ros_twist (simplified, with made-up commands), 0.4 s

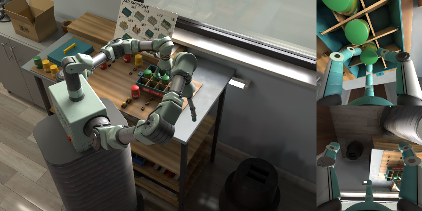R 377 -320 1274, 0 0 -100, 0 100 0, 142, tips 0 -82 147, 71 41 147, -71 41 147. L 600 166 972, 0 0 -100, 79 61 0, 43, tips 0 29 146, 26 -15 146, -25 -15 146. Base. Camera -235 -1147 2340, 36 60 -72, 85 -53 -2

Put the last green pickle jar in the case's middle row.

right_twist: {linear: {x: 0.001, y: -0.001, z: -0.001}, angular: {x: 0.00, y: 0.00, z: 0.00}}
right_gripper: {position: 0.142}
right_thumb: {thumb_x: 0.000, thumb_y: 0.000, thumb_z: 0.000}
right_index: {index_x: 0.000, index_y: 0.000, index_z: 0.000}
right_middle: {middle_x: 0.000, middle_y: 0.000, middle_z: 0.000}
left_twist: {linear: {x: -0.049, y: 0.053, z: 0.074}, angular: {x: 0.00, y: 0.00, z: 0.00}}
left_gripper: {position: 0.069}
left_thumb: {thumb_x: 0.000, thumb_y: 0.035, thumb_z: 0.001}
left_index: {index_x: 0.025, index_y: -0.015, index_z: 0.000}
left_middle: {middle_x: -0.028, middle_y: -0.015, middle_z: 0.000}
cmd_vel: {linear: {x: 0.000, y: 0.000}, angular: {z: 0.000}}
